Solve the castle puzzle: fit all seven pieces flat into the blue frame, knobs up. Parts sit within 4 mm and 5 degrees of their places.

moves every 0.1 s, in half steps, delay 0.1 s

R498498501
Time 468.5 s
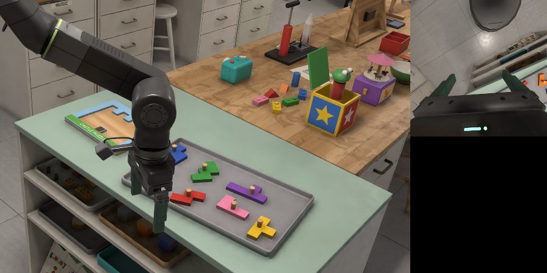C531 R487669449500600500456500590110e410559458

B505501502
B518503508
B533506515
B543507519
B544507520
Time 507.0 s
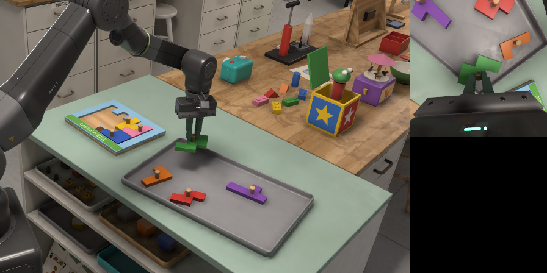C531 R507705585501600499402500481014e446595537

R422498567501572502500
R422498567501572502500
R422500567500572500500
R424498566502572499500
R424496568503570501500
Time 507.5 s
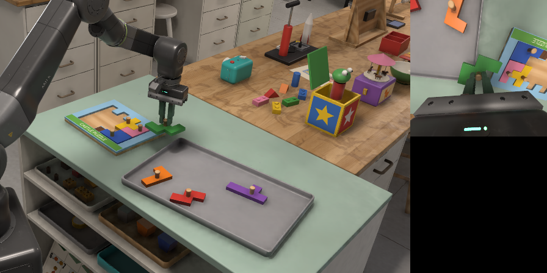C531 R486706604500600499412501547014e434596546

R424496566501570502500
R424498566500572500500
R424500566500572500500
R424498566503572501500
R425498566503570501500
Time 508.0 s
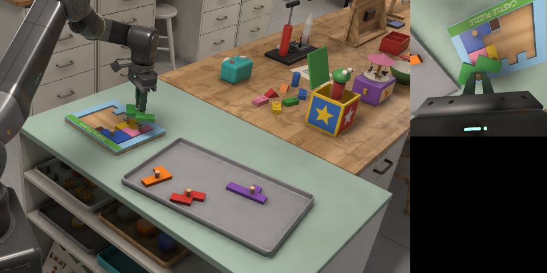C531 R465705623500600499460501592014e422601555

R427498563500568500500
R431504559500564500500
R440510553502558499500
R451524544503548501500
R459536532501536502500
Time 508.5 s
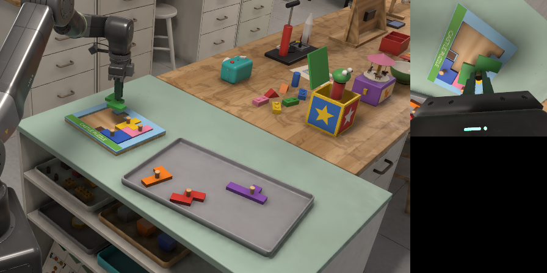C531 R446707639500600500519500598014e413610563

R477542518500522500500
R490538506502510499500
R497530499
R499518498
R499508498
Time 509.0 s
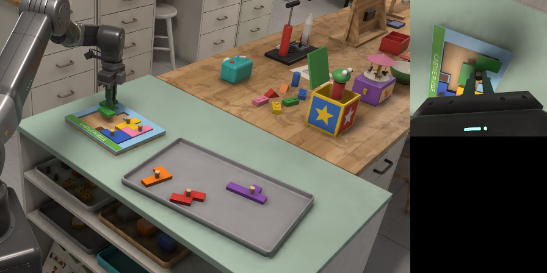C531 R442718643500600500533500594014e411616566

hold
hold
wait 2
R500496496
hold
hold
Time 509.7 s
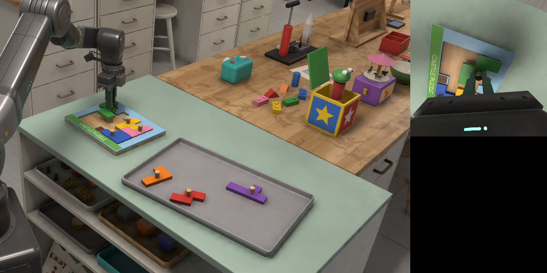C531 R442718643500600500533500595014e412616566

hold
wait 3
R501502497
R501508497
R499512498
R499514498
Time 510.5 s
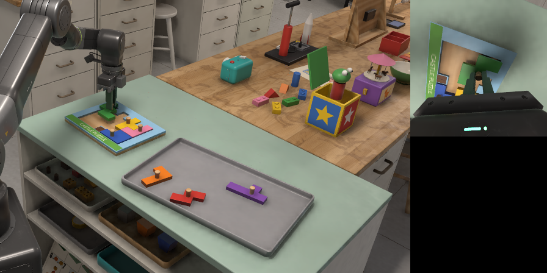C531 R442720643500600500533500595014e412617567

R500514500
R502512499
hold
hold
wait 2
R499500498500500500519
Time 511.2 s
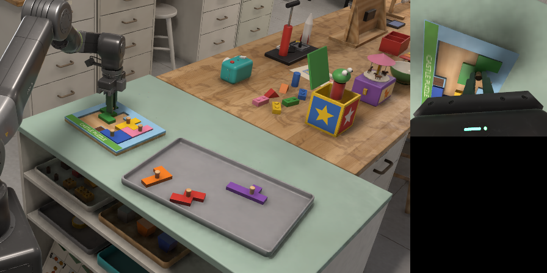C531 R442723643500600500533500595014e412619568

hold
hold
hold
hold
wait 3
R498482496
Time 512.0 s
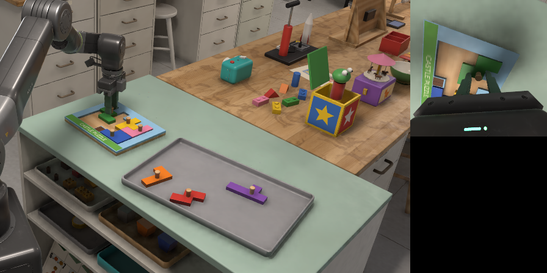C531 R442723643500600500533500595033e412619568

R500464496
R514444486500504500500
R532434472500508500500
R558442448500516500500
R580462428500522500500
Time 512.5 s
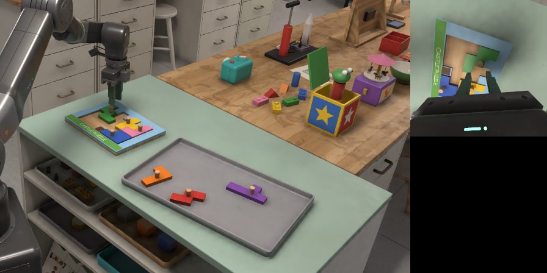C531 R450710637500600500539500592033e415609562

R594482418500526500500
R595494417500528500500
R595498415500528500500
R595498415500526500500
R595496415500526500500
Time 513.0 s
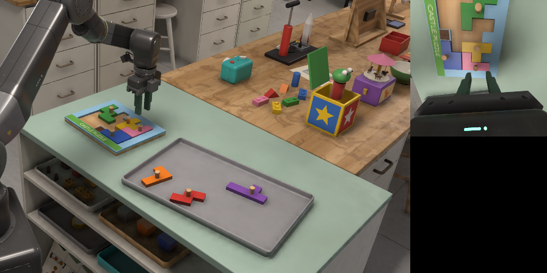C531 R476708615499600501561500579033e430600551

R595498415499526498500
R595498415499526498500
R595498415500528500500
R595498417500528500500
R595498417500526500500
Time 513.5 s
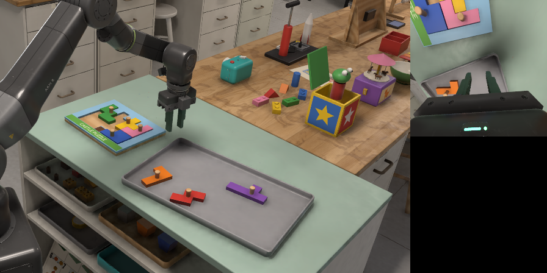C531 R502708593499600501579500561033e445598540

R595498415499526498500
R595498415499526498500
R595498415500526500500
R595498415500528500500
R594498418500528500500
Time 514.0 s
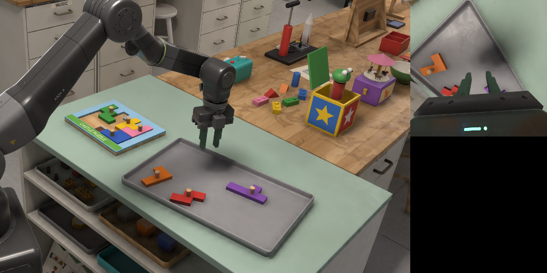C531 R529708570500600501592500539033e460601530

R591500421499526498500
R582502427499522498500
R572506433500520500500
R561514444500518500500
R549524456499514498500
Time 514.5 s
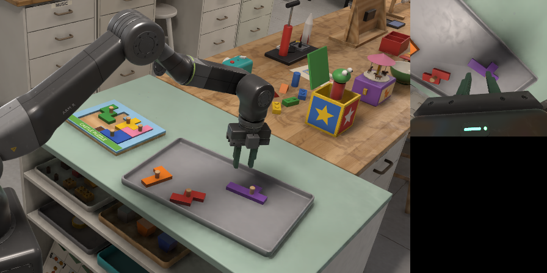C531 R551710552499600501598500519033e473610521

R532530472499510498500
R517532484
R508528492500502500500
R501518497
R497508499
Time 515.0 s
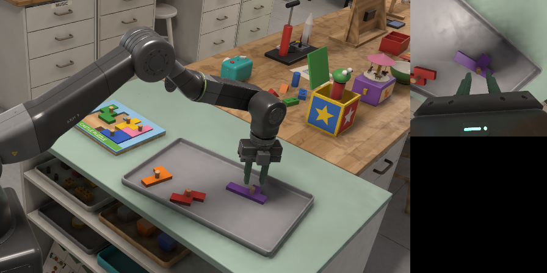C531 R556718548500600501599500514033e478616520

hold
hold
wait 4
R496500502
hold
hold
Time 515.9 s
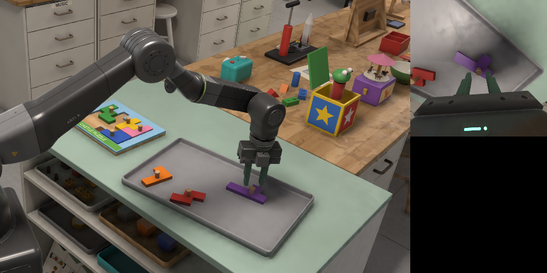C531 R556718548500600501599500514033e478616520

R499498498
hold
R499502498
R499510498
R499518498
R499522498
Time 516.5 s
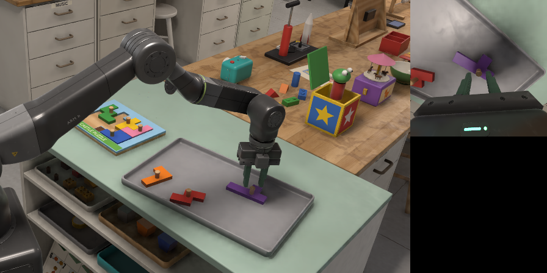C531 R556720548500600500599500514033e479618520

R499520498
R498514501
R498508501
hold
hold
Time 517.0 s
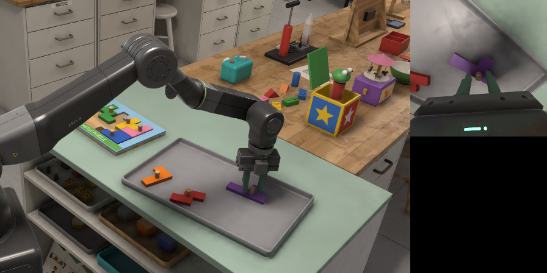C531 R556724548500600501599500514033e479620521

R499498498500500500467
hold
hold
hold
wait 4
R497482499
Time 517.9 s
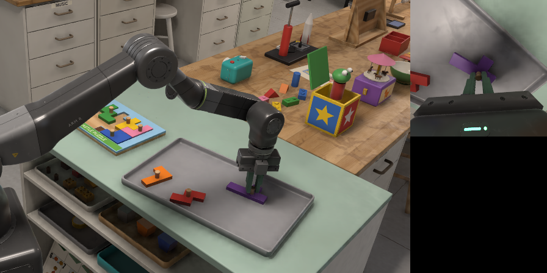C531 R556724548500600500599500514014e479620521

R496462502
R490436506499494498500
R474420515500482500500
R444426536500462500500
R415446557500442500500
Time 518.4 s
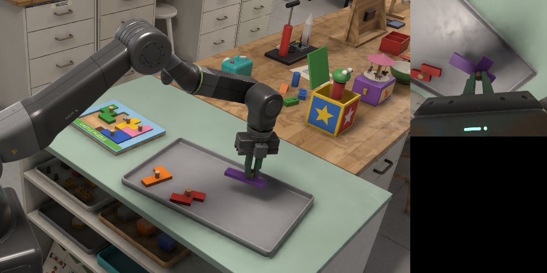C531 R550708552500600501596500529014e472608521

R398472568500430500500
R397490569500428500500
R397498569498428501500
R395498570499428503500
R395498570501428502500
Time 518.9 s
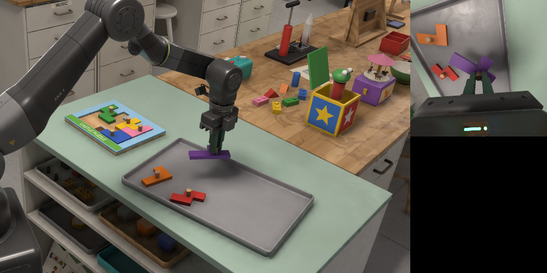C531 R522705571500600500556500583014e456596529

R396498567500428500500
R397498569500428500500
R397498569501428502500
R398498568501428502500
R398498566500428500500
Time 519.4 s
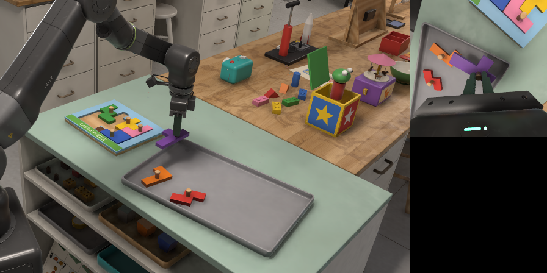C531 R494705590500600500491500600014e439591538

R396498567500428500500
R396498567501428502500
R397498569501428502500
R398498568501428502500
R398498566500428500500
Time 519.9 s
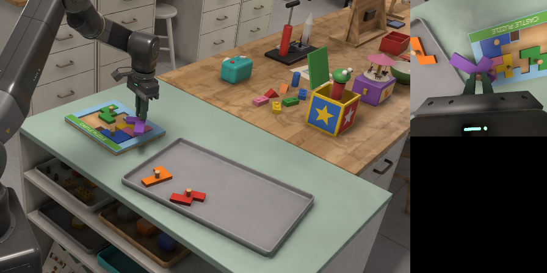C531 R465705609500600499429500571014e424592547

R401498565502430499500
R408504560503436501500
R418510553501442502500
R432522545500452500500
R447534533500464500500
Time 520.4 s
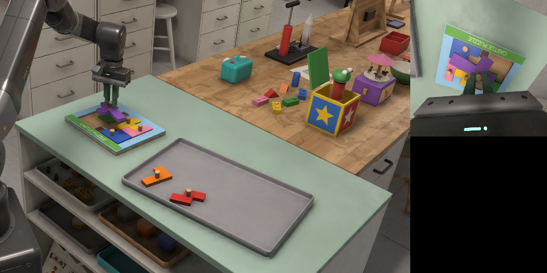C531 R441708625500600499402500520014e411597555

R468542517501480502500
R488540507503490501500
R496530502
R497520497500500500500
R498508496
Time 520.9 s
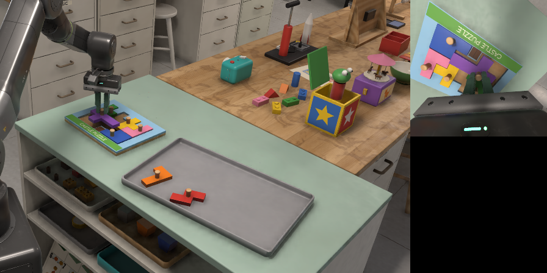C531 R437718627500600499400500510014e409603559

hold
hold
hold
hold
R501498497
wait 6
R500500496
R500504496
R501506497
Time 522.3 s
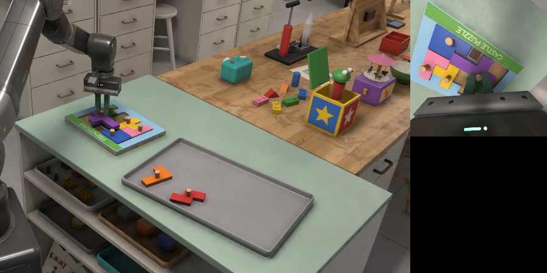C531 R437718627500600499400500510014e409603559

R499506498
R499508498
R498512496
R500512496
R502510495
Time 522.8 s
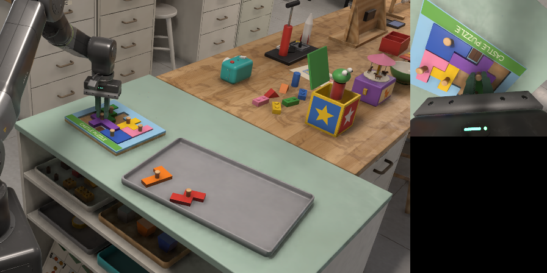C531 R437722627500600499400500510014e410605561

hold
R501500497
hold
hold
R501500497500500500519
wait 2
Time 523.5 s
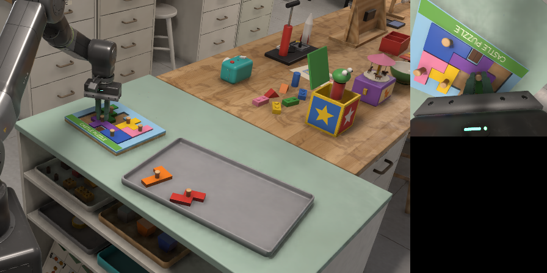C531 R438723627499600499401500510014e410605561

hold
hold
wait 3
R499482498
R500462496
R513440479502500499500
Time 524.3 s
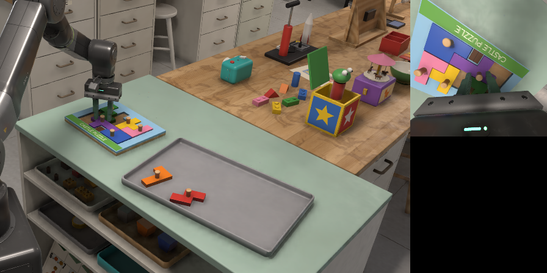C531 R438721627499600499401500510033e410603559

R531432459
R553444430
R572468407
R581486397
R583494396
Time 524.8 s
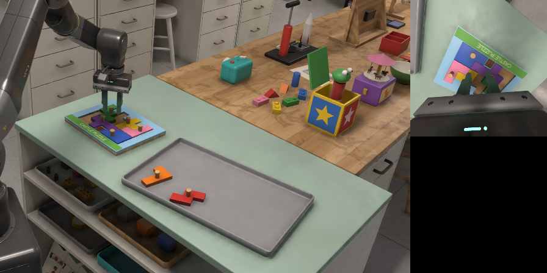C531 R451708610500600500401500510033e418589546

R582498395499502498500
R584498394
R582498395
R582498395
R582498395
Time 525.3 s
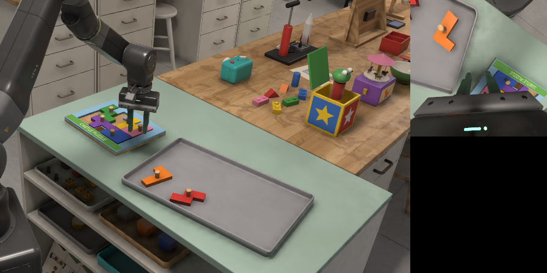C531 R474708582500600500401500511033e431583533

R583498396
R583498396
R581498397499502498500
R575502404
R567506416
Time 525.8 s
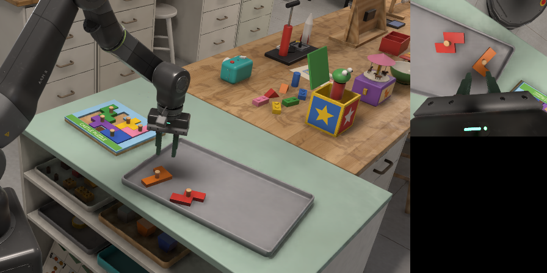C531 R497708555500600500401500512033e445581521

R557514429
R545522442
R529530460
R516534476
R508528488
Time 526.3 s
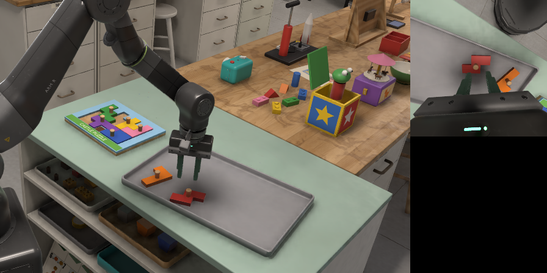C531 R510714539500600500401500512033e454585516

R500520496
R497510499
R498502501
hold
hold
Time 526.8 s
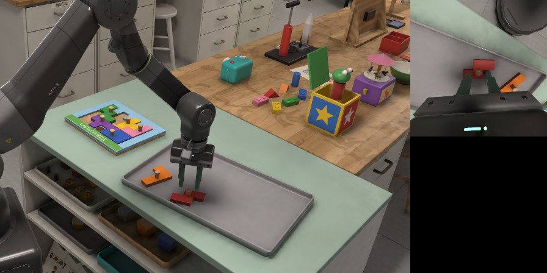C531 R511718538500600500401500512033e456587517

hold
hold
hold
R497500499
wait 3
R500508500
R500516500
R500522500
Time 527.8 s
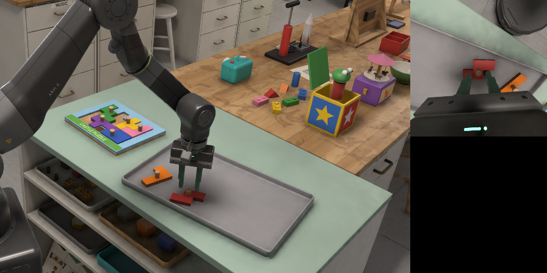C531 R511720539500600500401500512033e457588518

R499522498
R499518498
R499512498
hold
hold
